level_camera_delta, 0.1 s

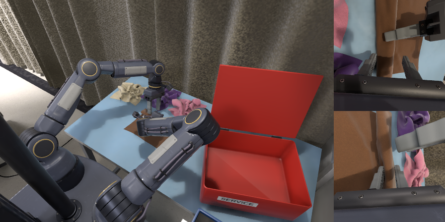R -40 835 737, 23 65 73, 42 -74 53, 23. L -68 797 783, -7 93 -36, -59 -33 -74, 58. Base. Camera 868, 0 72 70, 100 0 0

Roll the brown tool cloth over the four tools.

R500500500 L505514497505500496503 B500500500
